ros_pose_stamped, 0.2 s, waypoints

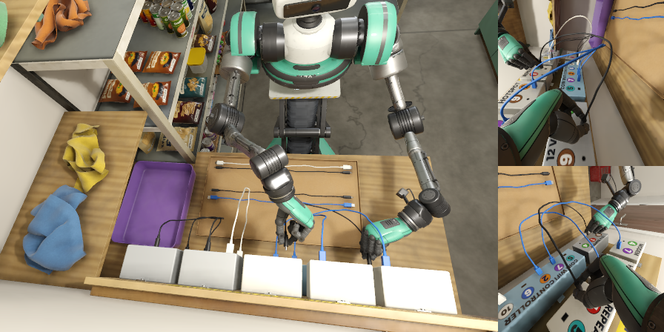R 670 -51 368, 71 -28 -65, 0 92 -40, 0, tips 15 36 124, 16 58 125, 7 45 64, -10 42 57, -22 41 52. L 674 180 210, 71 -18 -68, 2 97 -24, 1, tips 16 -34 124, 16 -57 126, 7 -45 64, -10 -43 57, -22 -41 52. Base. Camera 770 -41 1034, -40 -16 -90, -9 99 -14
right_pose: {position: {x: 0.6704, y: -0.0512, z: 0.3676}, orientation: {x: -0.081, y: 0.903, z: -0.188, w: 0.377}}
right_gripper: {position: 0.0004}
right_thumb: {thumb_x: 0.0150, thumb_y: 0.0360, thumb_z: 0.1243}
right_index: {index_x: 0.0165, index_y: 0.0579, index_z: 0.1251}
right_middle: {middle_x: 0.0068, middle_y: 0.0448, middle_z: 0.0636}
right_ring: {ring_x: -0.0097, ring_y: 0.0425, ring_z: 0.0571}
right_little: {little_x: -0.0215, little_y: 0.0413, little_z: 0.0519}
left_pose: {position: {x: 0.6738, y: 0.1798, z: 0.2099}, orientation: {x: -0.038, y: 0.915, z: -0.116, w: 0.385}}
left_gripper: {position: 0.0014}
left_thumb: {thumb_x: 0.0155, thumb_y: -0.0345, thumb_z: 0.1241}
left_index: {index_x: 0.0159, index_y: -0.0565, index_z: 0.1259}
left_middle: {middle_x: 0.0068, middle_y: -0.0452, middle_z: 0.0637}
left_ring: {ring_x: -0.0098, ring_y: -0.0425, ring_z: 0.0572}
left_little: {little_x: -0.0221, little_y: -0.0414, little_z: 0.0518}
base: {forward: 0.0000, left: 0.0000, turn_left: 0.000}

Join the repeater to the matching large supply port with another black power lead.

right_pose: {position: {x: 0.6876, y: -0.0493, z: 0.3671}, orientation: {x: -0.060, y: 0.921, z: -0.192, w: 0.335}}
right_gripper: {position: 0.0000}
right_thumb: {thumb_x: 0.0164, thumb_y: 0.0435, thumb_z: 0.1221}
right_index: {index_x: 0.0175, index_y: 0.0502, index_z: 0.1225}
right_middle: {middle_x: 0.0068, middle_y: 0.0448, middle_z: 0.0637}
right_ring: {ring_x: -0.0100, ring_y: 0.0428, ring_z: 0.0565}
right_little: {little_x: -0.0215, little_y: 0.0414, little_z: 0.0516}
left_pose: {position: {x: 0.6789, y: 0.1767, z: 0.2079}, orientation: {x: -0.013, y: 0.928, z: -0.125, w: 0.351}}
left_gripper: {position: 0.0008}
left_thumb: {thumb_x: 0.0165, thumb_y: -0.0416, thumb_z: 0.1221}
left_index: {index_x: 0.0172, index_y: -0.0487, index_z: 0.1235}
left_middle: {middle_x: 0.0068, middle_y: -0.0452, middle_z: 0.0638}
left_ring: {ring_x: -0.0098, ring_y: -0.0426, ring_z: 0.0573}
left_little: {little_x: -0.0218, little_y: -0.0414, little_z: 0.0518}
base: {forward: -0.0003, left: 0.0001, turn_left: 0.001}
